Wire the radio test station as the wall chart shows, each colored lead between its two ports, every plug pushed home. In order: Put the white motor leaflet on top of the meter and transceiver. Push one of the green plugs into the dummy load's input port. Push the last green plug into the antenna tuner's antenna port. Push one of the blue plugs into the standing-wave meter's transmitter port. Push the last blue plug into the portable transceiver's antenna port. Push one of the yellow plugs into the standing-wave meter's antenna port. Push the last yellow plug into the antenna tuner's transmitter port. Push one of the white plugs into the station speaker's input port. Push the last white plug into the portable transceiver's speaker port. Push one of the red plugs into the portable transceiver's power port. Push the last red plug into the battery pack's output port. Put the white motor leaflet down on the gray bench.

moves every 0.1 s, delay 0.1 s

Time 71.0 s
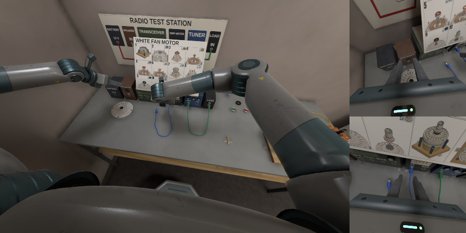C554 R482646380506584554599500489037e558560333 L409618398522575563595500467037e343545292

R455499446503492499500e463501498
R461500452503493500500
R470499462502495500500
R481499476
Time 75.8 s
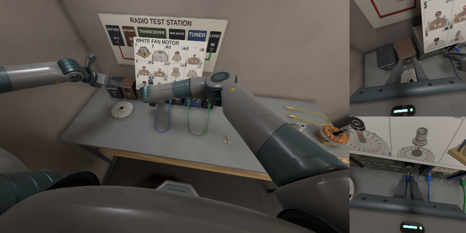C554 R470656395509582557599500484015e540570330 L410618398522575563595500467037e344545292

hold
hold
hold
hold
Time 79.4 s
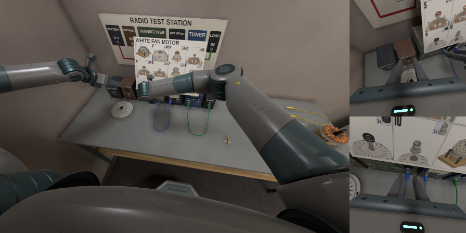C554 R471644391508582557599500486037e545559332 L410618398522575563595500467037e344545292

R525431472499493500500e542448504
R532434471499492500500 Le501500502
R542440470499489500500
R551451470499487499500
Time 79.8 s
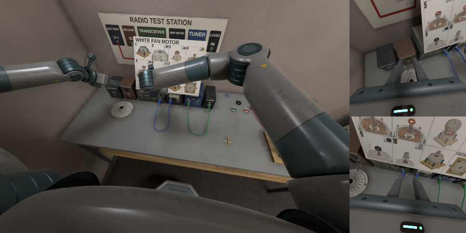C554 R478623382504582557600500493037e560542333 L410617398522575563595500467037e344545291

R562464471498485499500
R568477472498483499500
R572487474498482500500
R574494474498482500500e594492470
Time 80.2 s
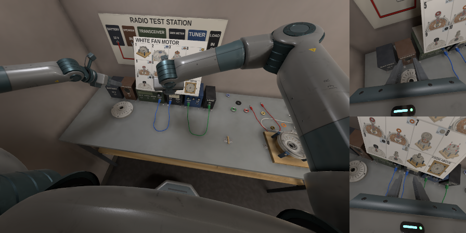C554 R496613374495583556600500509037e585535329 L410618398522575563595500467037e344545292

R575498474498482500500e593494463
R575499474498482499500e589495457
R575500474498481499500e588497449
R575499475498481499500e583498443
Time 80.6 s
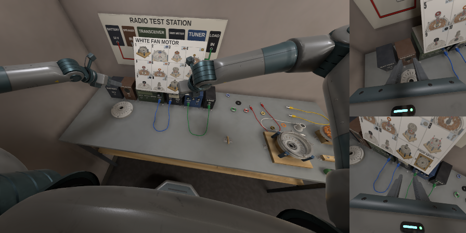C554 R518612367485584553596500528037e613534317 L409618398522575563595500467037e343545292

R575500474498481499500e581499436
R575499474498482499500e575497431
R575499474498482499500e569500427
R575499474498482499500e561500425
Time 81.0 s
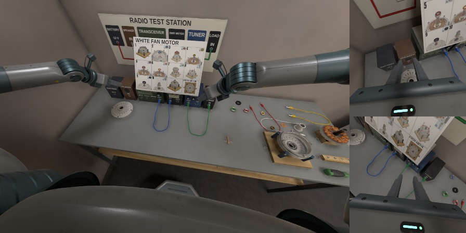C554 R541612359476585547588499547037e637533296 L409618398522575563595500467037e343545292

R575501474498481499500e554503424
R574503474498481499500e547506425
R573506474499482499500e540510427
R568510475499483499500
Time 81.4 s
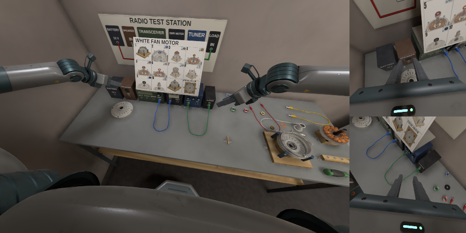C554 R564613352468586540578500563037e653535273 L409618399522575563595500467037e343545292

R558512478499485499500
R544512482499488499500
R527509488
hold
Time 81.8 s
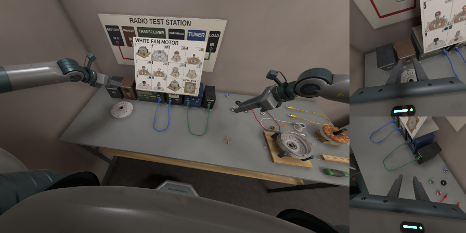C554 R581617346463586534567500574037e660539258 L409618399522575563595500467037e343545292

hold
hold
hold
hold
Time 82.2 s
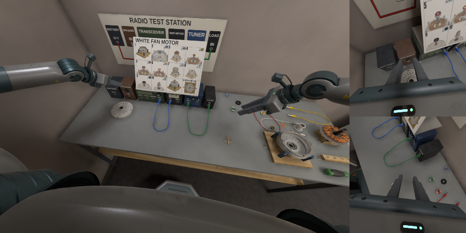C554 R583617345463587533566500575037e660540257 L409618399522575563595500467037e343545292

B500499500
B500494500
B500486500
B500476500
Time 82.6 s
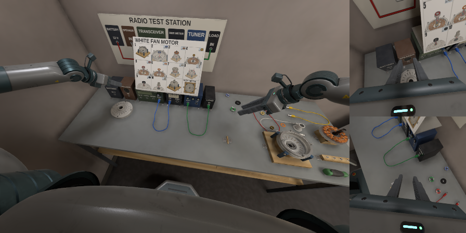C554 R584617345463587533566500575037e661539257 L409618399522575563595500467037e344545292

R504500498 B500467500
B500459501
B500453501
B500446501
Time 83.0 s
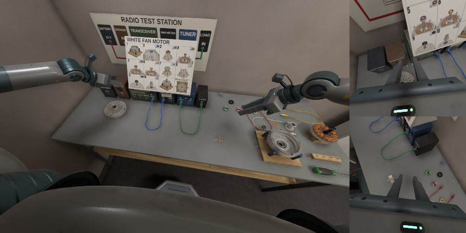C554 R584617345463587533566500575037e660540257 L409618399522575563595500467037e343545292

B500441500
B500436500
B500432500
B500429501
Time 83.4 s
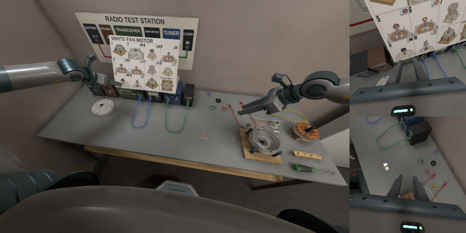C554 R584617345463587533566500575037e661540257 L409618399522575563595500467037e343545292

B500428501
B500427500
B500428500
B500430501
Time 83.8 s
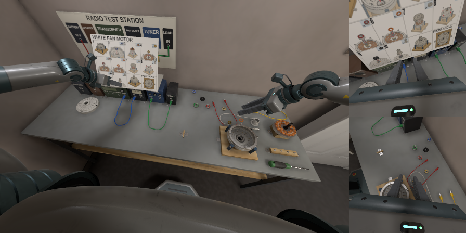C554 R583617345463587533566500575037e660539257 L409618399522575563595500467037e343545292

B499432501
B499436500
B500441500
B500447500
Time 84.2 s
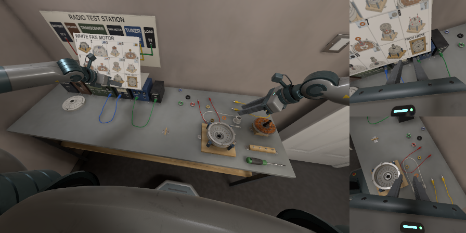C554 R583617345462587533566500575037e659540257 L409617399521575563595500467037e342545292

B500453501
B500460501
B500468500
B500477500
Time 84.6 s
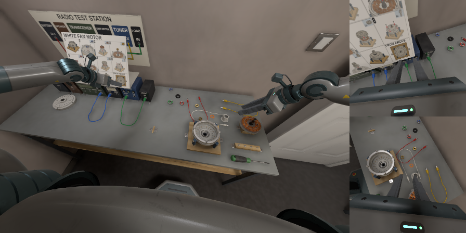C554 R583618345462587533566500575037e659540257 L409617399521575563595500468037e342545292

B500486500
B500494500
hold
hold
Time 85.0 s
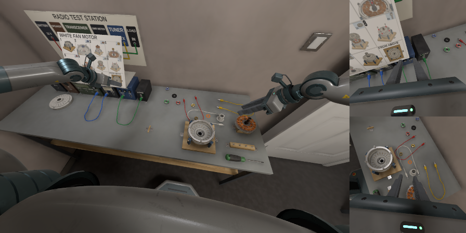C554 R583617345463587533566500575037e660539257 L409618399521575563595500468037e342545292

hold
hold
hold
R503507508
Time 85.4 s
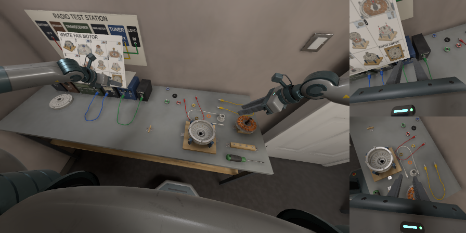C554 R583617345463587533566500575037e660539257 L409618399522575563595500467037e343545292

R504515518
R507526532
R509535543
R511542551
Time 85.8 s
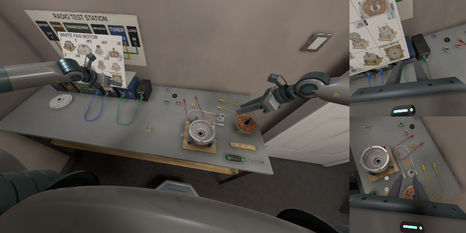C554 R585624353463587532566500576037e658541264 L409618399521575563595500467037e343545292

R512545555501501500500e479517549
R513546557
R513545556
R512539549501501500500
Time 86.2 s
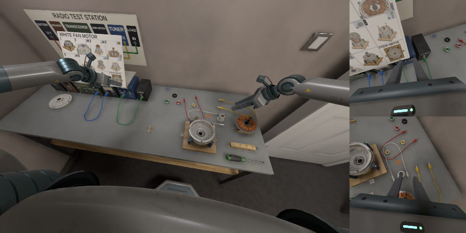C554 R589637370462587532566500575037e652547278 L409617399521575563595500467037e343545292

R510532540
R506520526
R503511513
hold
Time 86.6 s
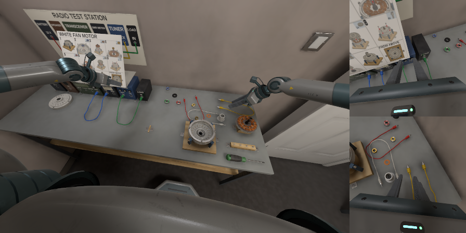C554 R591646380462587533566501575037e647553285 L409617398521575563595500467037e343545291

hold
hold
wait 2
R501499499
R498502502
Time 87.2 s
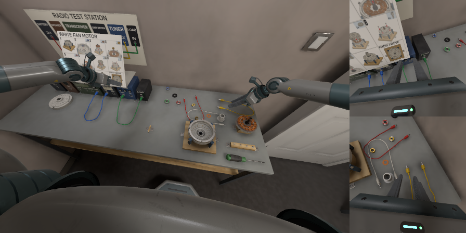C554 R591646380463587533566500575037e647553286 L409617398522575563595500467037e343545291

R492507507
R484515513
R477523519
R474529521500499500500
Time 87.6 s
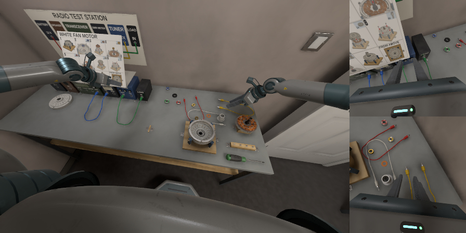C554 R588650384462587533566500575037e644555290 L409617399522575563595500467037e343545292

R478533518
R484533512
R491530506
R496522502e490513508
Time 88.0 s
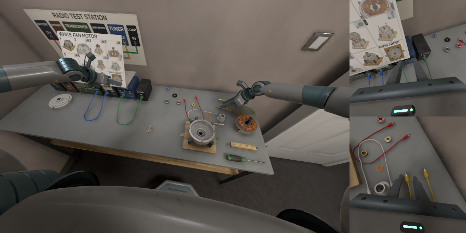C554 R582660388462587532566500575037e638562297 L409617398522575563595500467037e343545291

hold
hold
hold
hold
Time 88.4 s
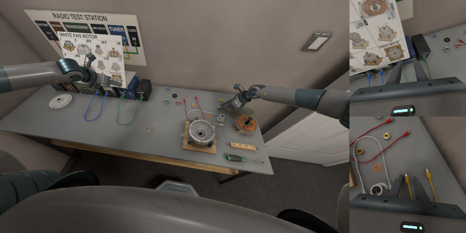C554 R581664389462587533566500575037e637564298 L409618398522575563595500467037e343545291

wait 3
R500499499
hold
hold
R500499499500500500463
hold
hold
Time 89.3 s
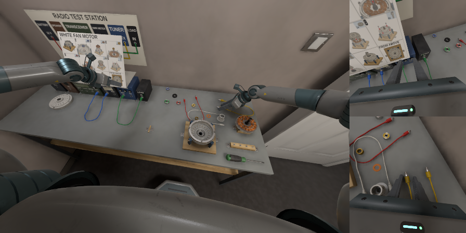C554 R581664389462587533566500575015e637564298 L409618398522575563595500467037e343545291

hold
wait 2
R500487498502501502500
R501473499504501504500
R501453501506502506500
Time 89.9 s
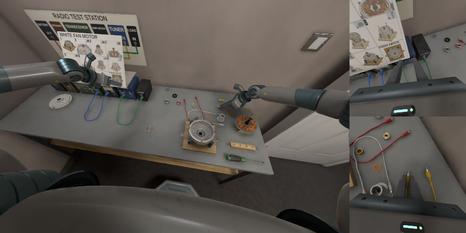C554 R581663389462586534566500575015e638563296 L409618398522575563595500467037e343545291

R500438503507504508500
R499427507508506509500
R497423510508509509500e515467484
R495421514508511508500e511465487
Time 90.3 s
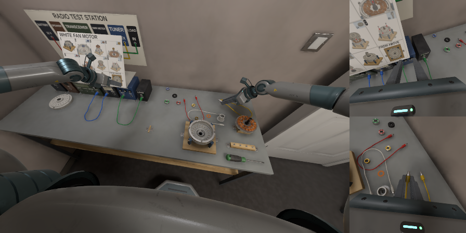C554 R581645390457580542570500572015e644555290 L409618398522575563595500467037e343545291

R494420516508512507500e507461490
R494420516508512507500e505462491
R495420515508512507500
R497420515508512507500
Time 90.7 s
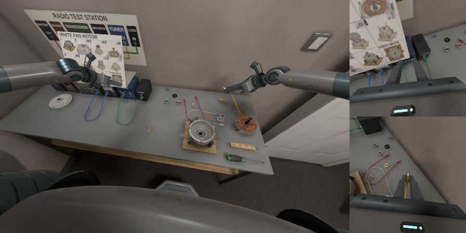C554 R580621395457573554578500563015e646543287 L409618398522575563595500467037e343545292

R499420514509513506500
R501419514509513506500
R502419514509513505500e500468491
R504419513509513505500e499468491
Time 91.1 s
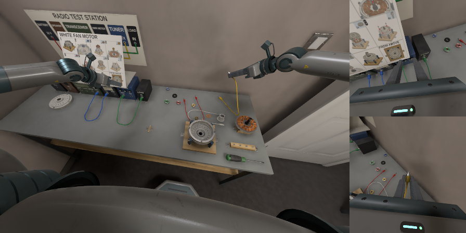C554 R580596400461565565586500551015e647533283 L409618398522575563595500467037e343545292

R505419513509512505500e497469493
R506419512509513504500
R507420512509512504500
R506422510508512503500
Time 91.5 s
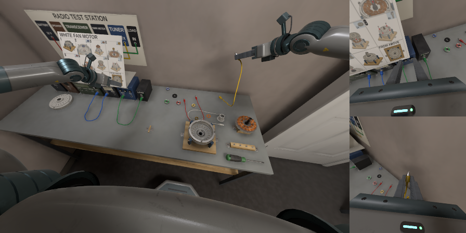C554 R581572405468557576592500539015e647523280 L409618399522575563595500467037e343545292

R505427509507512503500e492475499
R503433506505511502500e489473502
R502440504503509501500e488473502
R501448499502507500500e489475501
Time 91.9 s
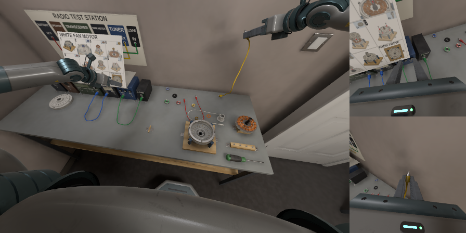C554 R582550408476551583596500528015e644516280 L409618399522575563595500467037e343545292

R501455495501506500500
R502456490500507500500
R502454486500507500500
R502452482500508500500
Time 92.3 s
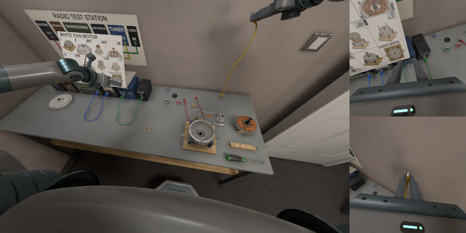C554 R583536407482550585598500521015e642509278 L409618399522575563595500467037e343545292

R501451478500508500500e493474489
R501455473500509500500
R501461469500509500500
R501472467500509500500
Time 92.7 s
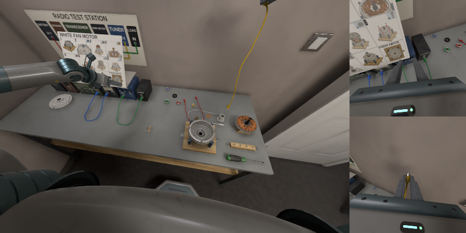C554 R583522401489550586599500512015e641501274 L409618398522575563595500467037e343545292

R501481466500508500500
R501490466500508500500
R501494466500508500500e501490485
R500497466500508500500e501490486
